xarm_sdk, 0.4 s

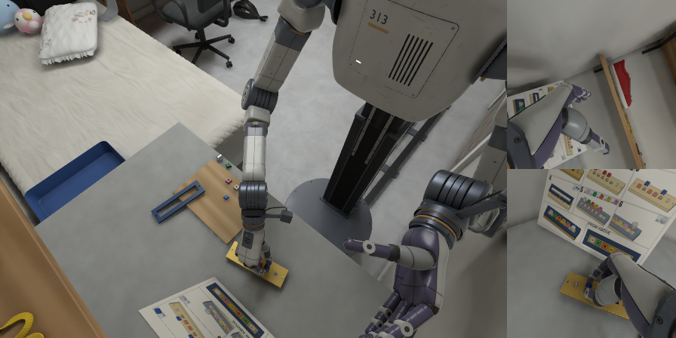R 509 16 826, -9 41 -91, 97 23 0, 2, tips 15 34 124, 16 57 125, 6 45 63, -10 43 56, -22 42 50. L 525 192 1257, 79 -59 14, -61 -75 26, 96, tips 15 12 123, 21 -106 124, 4 -106 125, -13 -107 122, -28 -104 102. Base. Camera 652 135 1642, -37 -38 -85, -68 73 -3
right.set_servo_cartesian([509.1, 16.0, 826.1, 179.7, -24.7, 103.3])
right.set_gripper_position(17)
right.move_thumb(15.3, 34.1, 124.2)
right.move_index(15.9, 57.3, 125.1)
right.move_middle(6.4, 44.7, 62.7)
right.move_ring(-10.1, 43.1, 55.8)
right.move_little(-22.0, 41.9, 50.5)
left.set_servo_cartesian([525.4, 191.6, 1256.9, 62.0, -72.6, 80.2])
left.set_gripper_position(850)
left.move_thumb(15.0, 12.0, 123.1)
left.move_index(21.1, -105.6, 124.2)
left.move_middle(4.0, -106.2, 125.3)
left.move_ring(-12.6, -106.9, 121.5)
left.move_little(-28.2, -104.4, 102.2)
base.move(0.0, 0.0, 0.0)

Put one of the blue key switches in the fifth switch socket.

right.set_servo_cartesian([509.2, 16.3, 811.2, 179.7, -24.6, 103.1])
right.set_gripper_position(0)
right.move_thumb(16.2, 42.4, 121.9)
right.move_index(16.8, 50.0, 122.5)
right.move_middle(6.3, 44.8, 63.3)
right.move_ring(-10.2, 43.3, 55.7)
right.move_little(-21.4, 41.5, 50.8)
left.set_servo_cartesian([525.5, 191.4, 1257.0, 61.8, -72.6, 80.3])
base.move(-0.1, 0.0, 0.0)
